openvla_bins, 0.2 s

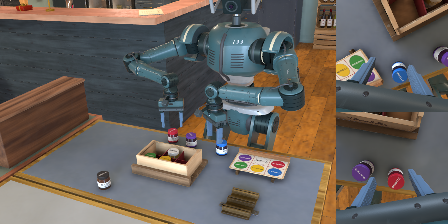R 21 58 1700, 5 93 36, -100 2 9, 70. L 195 105 1548, 5 92 39, -38 -35 86, 69. Base. Camera 840, -5 -92 -40

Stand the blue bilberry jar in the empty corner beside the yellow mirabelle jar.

128 130 146 133 128 127 161 146 125 153 128 128 128 160 128 128 128
